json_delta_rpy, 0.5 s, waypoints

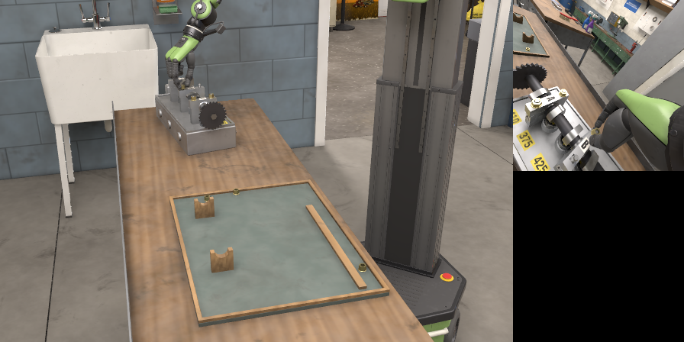R 420 -582 1019, 1 0 -100, 95 -31 1, 7, tips 16 32 125, 16 63 126, 7 44 70, -11 42 62. Base. Camera 1857 468 1562, -79 -44 -43, -48 88 -1

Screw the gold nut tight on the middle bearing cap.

{"arm": {"position": {"x": 0.2, "y": -0.5, "z": 0.1}, "grip": 0.00, "thumb": {"thumb_x": -7.0, "thumb_y": 11.7, "thumb_z": -0.7}, "index": {"index_x": 8.0, "index_y": -11.3, "index_z": -1.8}, "middle": {"middle_x": 0.0, "middle_y": -0.1, "middle_z": 0.0}, "ring": {"ring_x": 0.0, "ring_y": 0.0, "ring_z": 0.1}}, "base": {"forward": -0.8, "left": 0.0, "turn_left": 0.0}}
